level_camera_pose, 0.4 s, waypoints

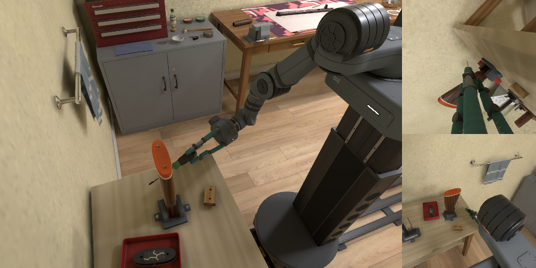R -43 691 571, -78 10 -62, 8 99 6, 31. Base. Camera 777, 0 71 70, 100 0 0
R489673393422510438508599506031 B500500500

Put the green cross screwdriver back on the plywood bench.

R489674393422510438509599506000
